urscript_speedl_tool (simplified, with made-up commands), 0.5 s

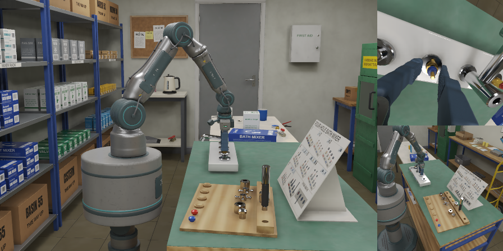R 176 445 1958, 2 98 17, 4 -18 98, 39. Base. Camera 528, 0 17 98, 100 0 0

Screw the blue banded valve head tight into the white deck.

speedl(in_tool([0.031, -0.016, -0.002, 0.00, 0.36, -1.98]), a=5)
rq_move(144)
set_base([0.000, 0.000, 0.000])
